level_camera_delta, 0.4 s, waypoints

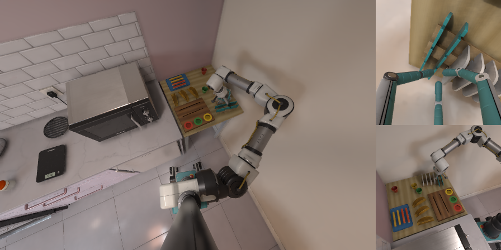R 308 841 561, 52 84 14, -26 0 97, 21, tips 0 -17 199, 14 8 199, -14 9 199. Base. Camera 1814, 0 92 38, 100 0 0

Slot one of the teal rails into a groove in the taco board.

R500549499500500500501t500501500i500500500m501500500 B500500500
